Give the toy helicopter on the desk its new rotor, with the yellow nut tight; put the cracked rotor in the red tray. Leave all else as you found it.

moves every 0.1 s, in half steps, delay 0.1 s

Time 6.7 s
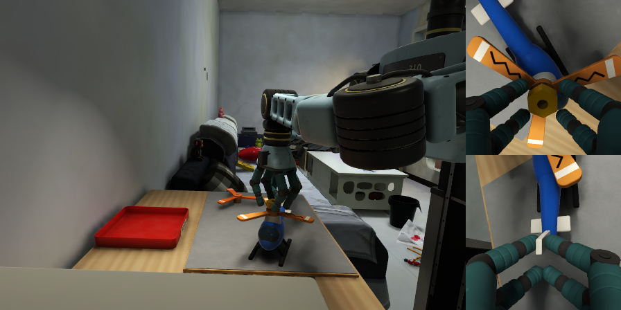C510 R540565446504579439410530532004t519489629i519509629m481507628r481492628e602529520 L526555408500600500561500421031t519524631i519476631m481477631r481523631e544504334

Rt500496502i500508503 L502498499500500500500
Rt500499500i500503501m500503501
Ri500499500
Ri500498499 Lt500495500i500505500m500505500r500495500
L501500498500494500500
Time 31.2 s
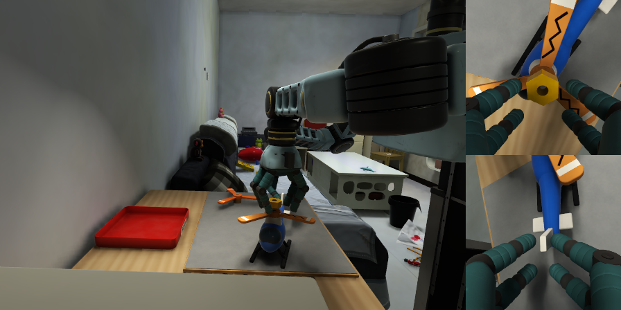C510 R540565445504579439410530532014t519485631i519515632m481514631r481485631e601529520 L528554403500600500596500527044t518530631i519471631m481471631r481529631e544494328

hold
L501496498500494500500t500494500i500506500m500505500r500495500
L503496495500488500500t500488500i500512500m500512500r500489500
L503496495500488500500t500488500
Lt500498499i500504499m500504499r500496499
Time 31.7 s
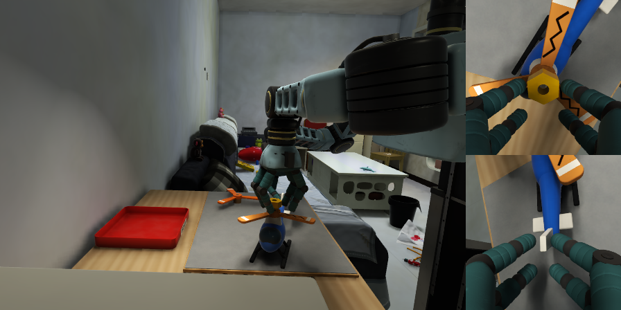C510 R540565445504579439410530532014t519485631i519515632m481514631r481485631e601529520 L528553402500600500595500530030t518523631i519477631m481477631r481523631e544494328

Lt500495498i500510497m500508498r500492498
Lt500490496i500517494m500514495r500486495
Lt500487496i500519493m500516494r500484494
L504498499500496500500t500486496i500520493m500513495r500487495
L507498502500472500500t500485496
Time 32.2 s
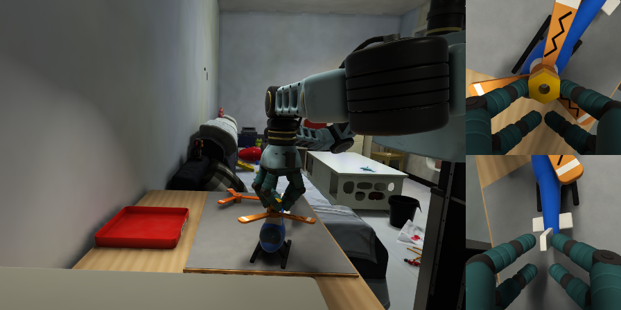C510 R540565445504579439410530532014t519485631i519515632m481514631r481485631e601529520 L528553402500600499595500532026t518522631i519479631m481493626r481507626e544494328

L511498503500440500500r500496499
L515498508502402501500t501486496
L519498513501374502500
L516498518501356502500
L515498521500348500500
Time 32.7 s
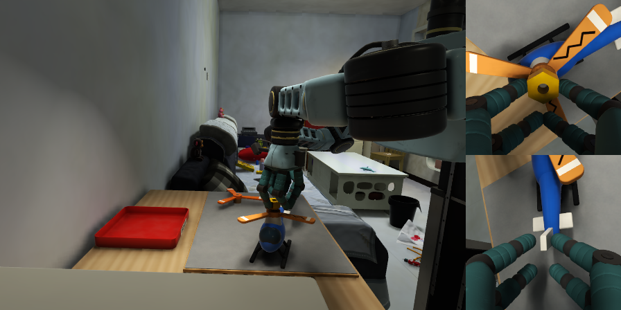C510 R540565445504579439410530532014t519485631i519515632m481514631r481485631e601529520 L530553404500600500565500576026t519521631i519479631m481494626r481506626e544496328

L509498522500344500500
L505498524500344500500e499524523
L499498523500344500500e499526525
L494496523501344502500t500487496i500521492e501526523
L489494520501344502500
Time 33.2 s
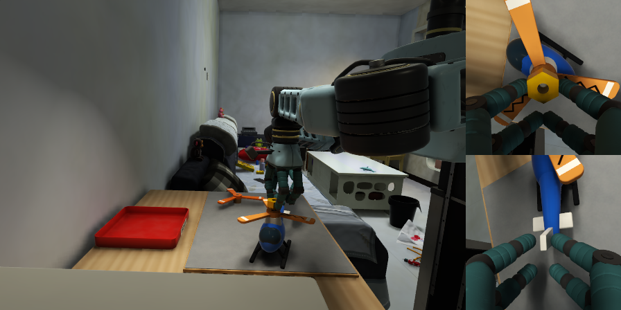C510 R540565445504579439410530532014t519485631i519515632m481514631r481485631e601529520 L531553408501600500465500594026t519521631i519478631m481494626r481506626e544500333

L484494517501344502500
L481494514500344500500
L479496508500342500500
L478496502500342500500
L478498496501344502500
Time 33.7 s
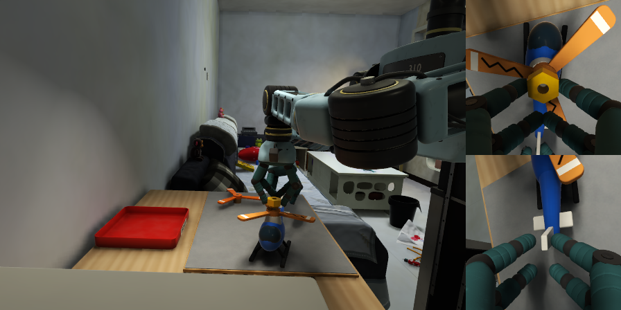C510 R540565445504579439410530532014t519485631i519515632m481514631r481485631e601529520 L527553412500600500401500514026t519521631i519479631m481494626r481506626e544504337

L478498490501344502500
L479496485500344500500
L482498482500344500500
L486496481500352500500
L493494483500392500500i501522492
